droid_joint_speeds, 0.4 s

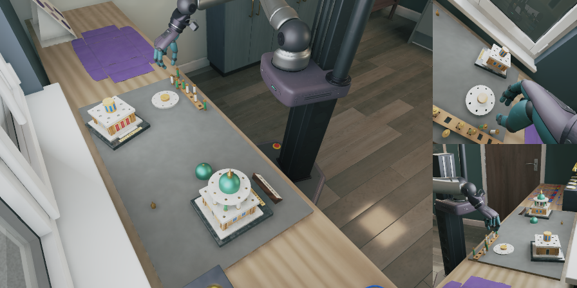R joints 88 77 93 107 -80 51 5, 510 -177 153, 0 0 -100, 96 28 0, 24, tips 15 27 124, 23 66 125, 6 66 125, -10 40 66, -21 39 59. Torso joints 656. Base. Camera 603 901 798, -18 -66 -73, -96 27 -1

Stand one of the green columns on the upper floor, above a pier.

[0.12, 0.22, -0.23, 0.07, -0.18, -0.16, -0.18, 0.74, 0.000, 0.000, 0.000, 0.000, 0.000, 0.000, 0.000, 0.000, 0.000, 0.000, 0.000, 0.000, 0.000, 0.000, 0.000, 0.000, 0.000, 0.000, 0.000]
